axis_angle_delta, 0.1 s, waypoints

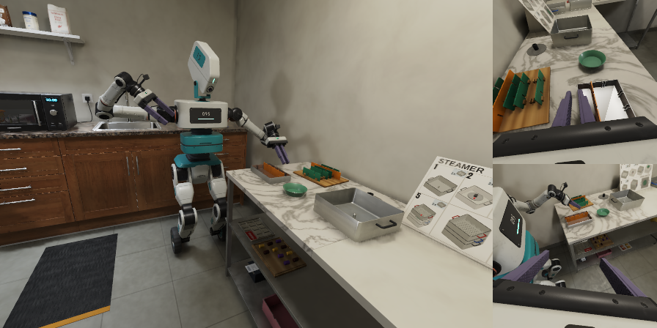R 314 -248 320, 19 73 -66, 89 -41 -20, 128. L 538 357 94, 76 1 -65, 1 -100 0, 16. Base. Camera 1523 -412 466, -84 44 -31, 45 89 5

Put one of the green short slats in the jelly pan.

right position: 0.1 0.0 0.0
left position: 2.7 4.0 -0.2; rotation: 0.24 -0.55 -0.80 1.3
base: 0.0 0.0 0.0
